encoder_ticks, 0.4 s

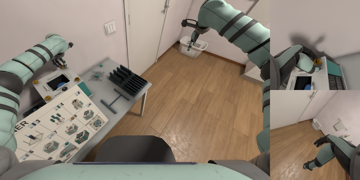R joints 79 59 -55 79 90 -108 99, 620 -322 325, -3 0 -100, 84 -54 -3, 69, tips 12 -2 104, 18 80 105, 3 80 105. L joints 66 56 -56 57 78 -109 128, 597 489 192, 0 1 -100, -16 -99 0, 18, tips 14 -24 104, 18 -54 105, 3 -54 104. Torso joints 307. Base. Head 0 52. Camera 103 0 621, 57 0 -82, 0 -100 0
2945,2721,1425,2944,3069,823,3177,69,12,-2,104,18,80,105,3,80,105,2800,2690,1416,2695,2939,808,3509,18,14,-24,104,18,-54,105,3,-54,104,307,0,0,2048,2047,2634

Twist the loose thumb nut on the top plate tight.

2946,2721,1425,2944,3070,821,3177,69,12,-2,104,18,80,105,3,80,105,2685,2845,1466,2878,2902,1210,2911,3,14,-42,98,17,-42,101,3,-50,102,306,0,0,2048,2047,2633
